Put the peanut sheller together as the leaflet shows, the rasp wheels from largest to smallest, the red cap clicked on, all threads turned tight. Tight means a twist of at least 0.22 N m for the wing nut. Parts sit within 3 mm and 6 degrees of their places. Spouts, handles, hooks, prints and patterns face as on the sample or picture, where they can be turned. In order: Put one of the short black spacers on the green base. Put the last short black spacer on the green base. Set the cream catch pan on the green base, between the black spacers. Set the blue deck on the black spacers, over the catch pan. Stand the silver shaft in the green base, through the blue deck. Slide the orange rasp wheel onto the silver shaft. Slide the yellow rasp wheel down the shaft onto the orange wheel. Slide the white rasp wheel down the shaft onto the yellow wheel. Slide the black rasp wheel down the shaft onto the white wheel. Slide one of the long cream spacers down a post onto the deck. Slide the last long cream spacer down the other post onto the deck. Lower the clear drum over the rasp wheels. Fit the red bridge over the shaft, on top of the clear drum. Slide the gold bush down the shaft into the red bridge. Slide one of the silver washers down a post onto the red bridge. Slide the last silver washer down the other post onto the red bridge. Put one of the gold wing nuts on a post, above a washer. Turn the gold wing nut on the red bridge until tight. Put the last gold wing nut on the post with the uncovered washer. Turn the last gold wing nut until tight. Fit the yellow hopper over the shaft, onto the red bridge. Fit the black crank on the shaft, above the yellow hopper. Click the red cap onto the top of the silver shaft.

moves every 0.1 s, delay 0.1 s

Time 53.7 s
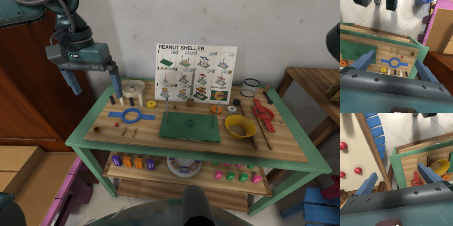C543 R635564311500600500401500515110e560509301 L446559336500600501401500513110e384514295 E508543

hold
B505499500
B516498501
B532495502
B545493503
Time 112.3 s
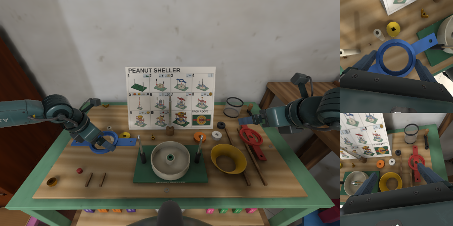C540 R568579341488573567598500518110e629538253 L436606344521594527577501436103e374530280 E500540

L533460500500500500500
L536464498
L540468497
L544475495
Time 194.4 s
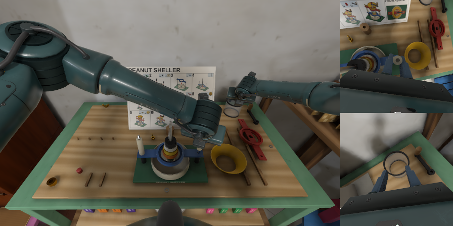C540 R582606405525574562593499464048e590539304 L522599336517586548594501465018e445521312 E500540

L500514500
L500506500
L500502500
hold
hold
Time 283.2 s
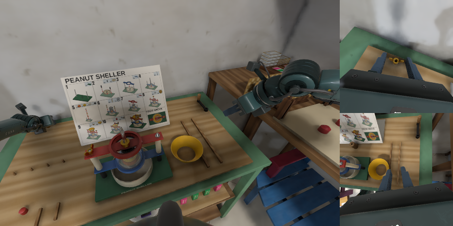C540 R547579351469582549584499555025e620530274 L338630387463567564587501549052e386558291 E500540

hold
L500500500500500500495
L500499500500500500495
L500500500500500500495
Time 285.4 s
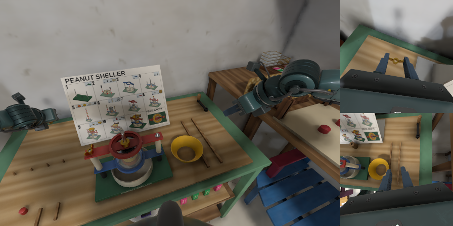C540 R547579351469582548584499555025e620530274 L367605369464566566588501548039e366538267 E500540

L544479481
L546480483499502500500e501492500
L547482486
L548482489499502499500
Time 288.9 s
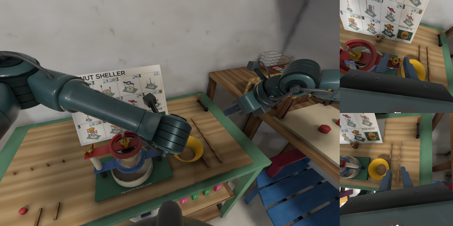C540 R547579351469582549584499555025e620529274 L484587338478567571595499531039e426529313 E500540

L500505500e503498500
Le502500500
hold
hold
L500501500500500500514
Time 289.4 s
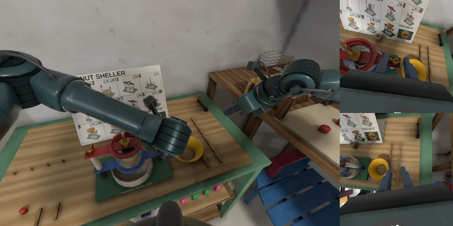C540 R547579351469582549584499555025e620529274 L484588338478567571595499531039e426529313 E500540

hold
hold
hold
hold
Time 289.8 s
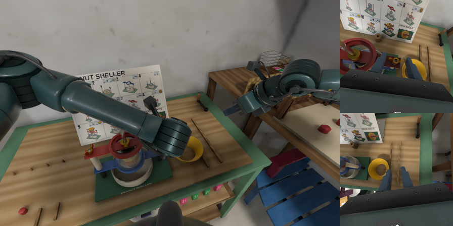C540 R547579351469582549584499555025e620529274 L484589338478567571595499531053e427529313 E500540

hold
L500492500
L500485500499501500500
L500485500497504503500
L500490500493507505500
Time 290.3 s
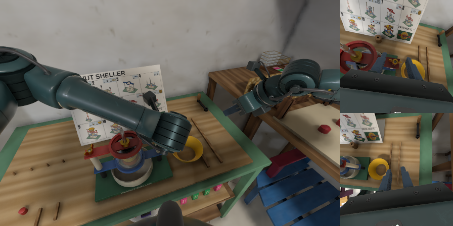C540 R547579351469582549584499555025e620529274 L484584338479568570596502528053e425526313 E500540

L501495500491509506500
L500498500490511507500
L500499500489512508500
L500499500489512508500
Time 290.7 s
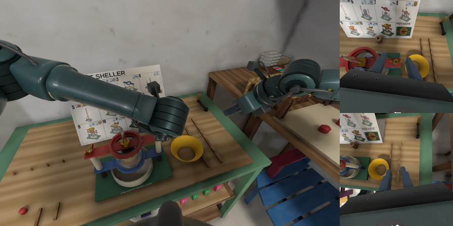C540 R547579351469582549584499555025e620529274 L484583338481576562598515512053e422523312 E500540

L500500499489513507500
L500501499489513506500
L500501500489513506500
L500500500490513506500
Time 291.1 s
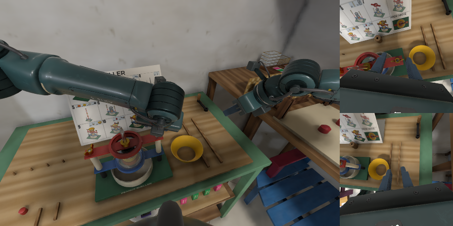C540 R547579351469582549584499555025e620529274 L484583338484584552596525489053e420522311 E500540

L500500500490514505500
L500501499490514505500
L500501499490514505500
L501501499490515504500
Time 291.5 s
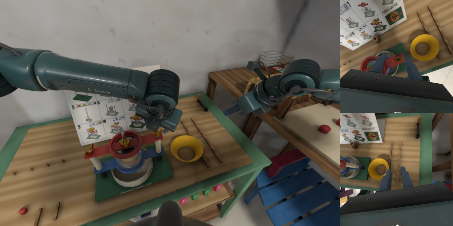C540 R547579351469582549584499555025e620529274 L484583338487590542589529465053e418522310 E500540

L500501499490515503500
L500501499491515503500
L500501500491515503500
L500501500491515502500
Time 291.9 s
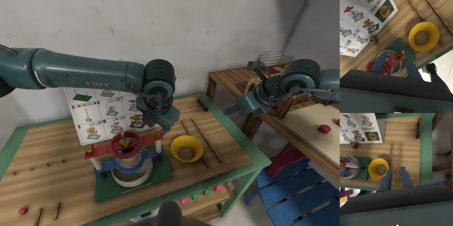C540 R547579351469582549584499555025e620529274 L484583337490594533579527445053e416523310 E500540

L500501499491515502500e497499499
L500501499491515502500
L501501499491516501500
L500502499491516500500
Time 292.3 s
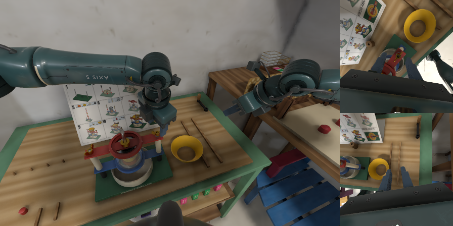C540 R547579351469582549584499555025e620529274 L484584337494598519561519423053e415524310 E500540

R500500500 L500502500491516500500
L500502499491516500500
L501503499492515499500
L500504499493514498500
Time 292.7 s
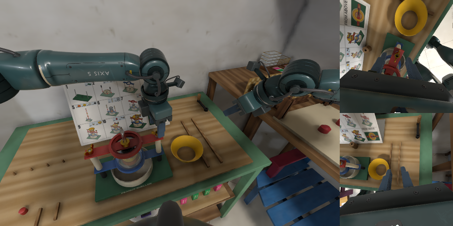C540 R547579351469582549584499555025e620529274 L484585337497600508543509410053e415526310 E500540

L500506500494512499500
L500508499496509499500
L500511500
L500512500
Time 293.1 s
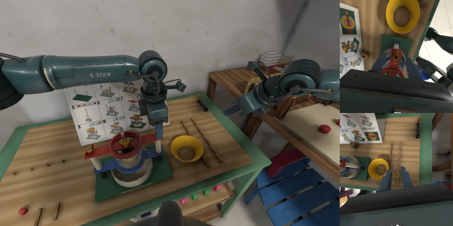C540 R547579351469582549584499555025e620529274 L484589337500600501528501404053e414530310 E500540

L500508500500500500500
hold
hold
L500500500500500500495
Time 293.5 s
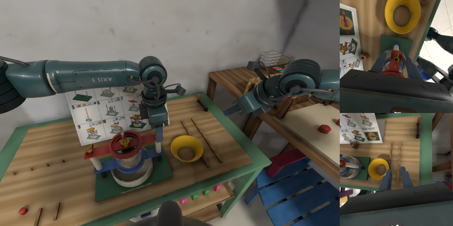C540 R547579351469582549584499555025e620529274 L484591337500600501528501404053e414531311 E500540

hold
L500500500500500500495
hold
L500500500500500500495
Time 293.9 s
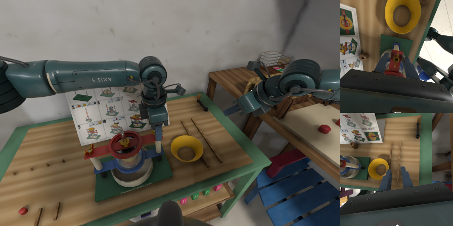C540 R547579351469582549584499555025e620529274 L484591337500600501528501404043e414531311 E500540

hold
L500500500500500500495
hold
L500500500500500500495
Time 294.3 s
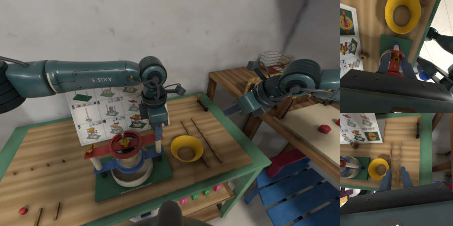C540 R547579351469582549584499555025e620529274 L484591337500600501528501404033e414531311 E500540

hold
L500500500500500500495
hold
L500500500500500500495
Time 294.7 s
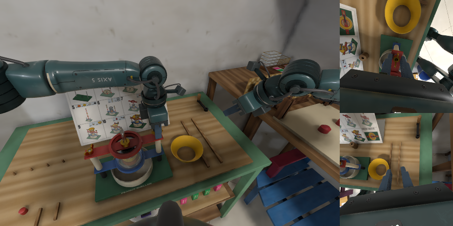C540 R547579351469582549584499555025e620529274 L484591337500600501528501404023e414531311 E500540

hold
L500500500500500500495
hold
L500500500500500500495
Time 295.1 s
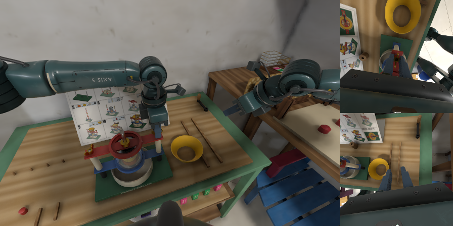C540 R547579351469582549584499555025e620529274 L484591337500600501528501404015e414531311 E500540

hold
L500500500500500500495
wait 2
L500500500500519500500
L500500500500539500500
L500500500500546500500
L500500500500546500500
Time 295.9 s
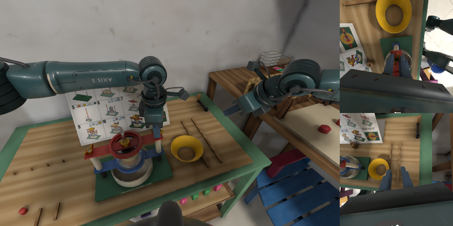C540 R547579351469582549584499555025e620529274 L484591337500600501483501401015e414532311 E500540

L500500500500547500500e500500500
L500500500500547500500
L500500500500547500500
L500500500500547500500
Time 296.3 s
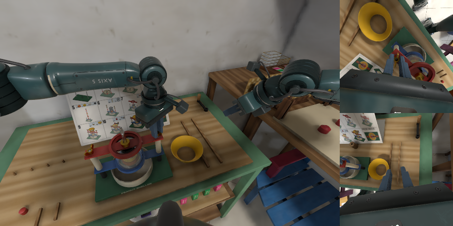C540 R547579351469582549584499555025e620530274 L484591337500600501424500435015e414533311 E500540

L500501500500546500500
L500501500500546500500
L500501500500547500500
L500501500500544500500e500500500
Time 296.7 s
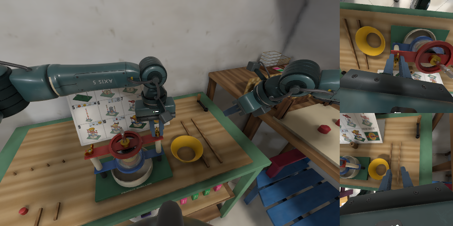C540 R547579351469582549584499555025e620530274 L484591337500600500400500499015e414534311 E500540

L500501500500527500500
hold
L500501500500502500500
hold
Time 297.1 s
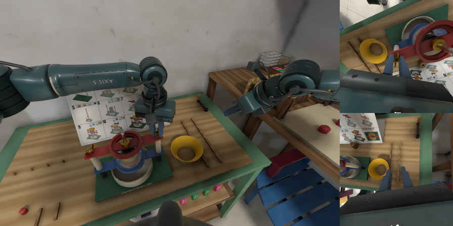C540 R547579351469582549584499555025e620530274 L484591337500600500403500523015e415534311 E500540

hold
L500501500500500500525
hold
hold
